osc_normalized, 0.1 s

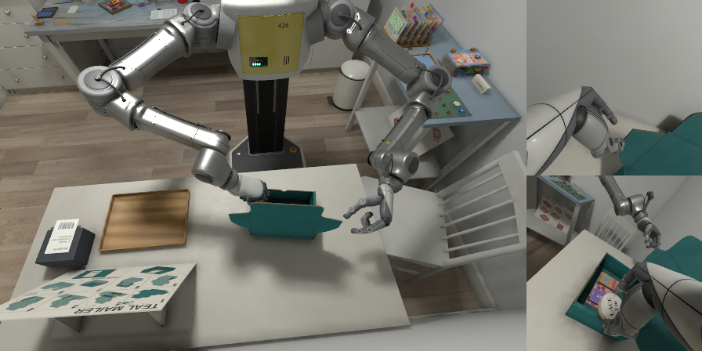R 600 -98 121, 0 2 -100, 21 98 2, 28, tips 13 19 134, 17 78 135, 7 49 68, -12 46 60. L 731 183 180, 17 -88 -44, -98 -20 1, 16, tips 15 -28 135, 17 -74 136, 7 -47 80, -11 -44 71. Base. Camera 963 -89 873, -51 3 -86, 8 100 -1

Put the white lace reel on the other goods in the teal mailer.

[0.037, 0.138, -0.008, 0.000, 0.000, 0.000, 0.76, 0.000, 0.000, 0.000, 0.000, 0.000, 0.000, 0.000, 0.000, 0.000, 0.000, 0.000, 0.000, 0.000, 0.000, 0.000, 0.000, 0.000, 0.000, 0.70, 0.000, 0.000, 0.000, 0.000, 0.000, 0.000, 0.000, 0.000, 0.000, 0.000, 0.000, 0.000, 0.000, 0.000, 0.000]
